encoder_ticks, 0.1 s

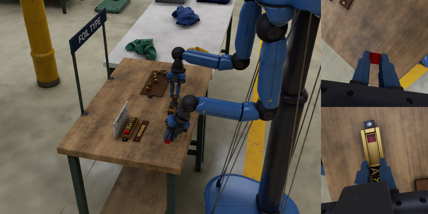R joints 11 -4 102 24 -96 -85, 427 -194 58, 9 39 -92, 97 -23 0, 21. L joints 0 -11 113 7 -78 102, 452 188 80, 39 -11 -91, -91 -23 -36, 21. Torso joints 816. Base. Camera 436 1527 1171, 3 -82 -57, -100 -3 -2
2177,2005,3206,2319,951,1081,21,2044,1922,3329,2122,1157,3213,21,816,0,0,2048

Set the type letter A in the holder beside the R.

2181,2004,3200,2319,955,1075,12,2044,1921,3329,2122,1157,3213,0,816,0,0,2048
